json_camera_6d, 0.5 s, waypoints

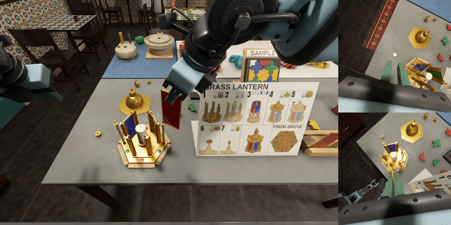R 6 -35 340, -36 46 81, 48 -65 59, 3. L -335 -41 406, -7 31 95, 98 -15 12, 16. Base. Head 0 47. Camera 557, 0 -68 -73
{"right": {"position": [0.006, -0.035, 0.340], "rotation": [-0.799, -0.601, -0.011, 0.481, -0.651, 0.587], "gripper": 0.003}, "left": {"position": [-0.335, -0.041, 0.406], "rotation": [-0.182, -0.940, 0.289, 0.981, -0.151, 0.125], "gripper": 0.016}, "base": [0.000, 0.000, 0.000], "head": [-0.001, 0.822]}

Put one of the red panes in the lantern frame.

{"right": {"position": [-0.109, -0.014, 0.365], "rotation": [-0.907, -0.300, -0.295, 0.024, -0.737, 0.676], "gripper": 0.000}, "left": {"position": [-0.335, -0.041, 0.407], "rotation": [-0.182, -0.940, 0.290, 0.981, -0.151, 0.124], "gripper": 0.016}, "base": [0.000, 0.000, 0.000], "head": [-0.001, 0.821]}
